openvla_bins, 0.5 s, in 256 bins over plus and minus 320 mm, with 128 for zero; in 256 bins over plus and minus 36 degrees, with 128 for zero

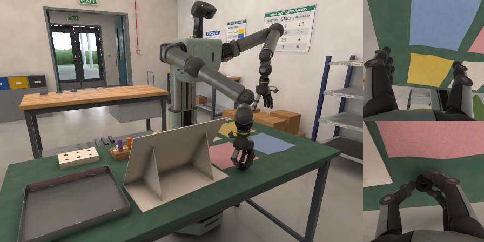R 279 199 1034, 4 95 31, 86 -19 47, 34, tips 0 -25 145, 23 8 146, 0 26 146, -23 13 147. L 508 -88 1422, 0 95 30, -83 17 -54, 126, tips 0 76 145, 23 -74 147, 0 -74 147, -23 -74 147. Base. Camera 537, 0 -95 -30

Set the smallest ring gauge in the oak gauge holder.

125 113 129 128 125 127 38 128 129 127 128 127 128 128 127 128 128 127 128 128 128 128 128 128 128 255 128 128 128 128 128 128 128 128 128 128 128 128 128 128 128
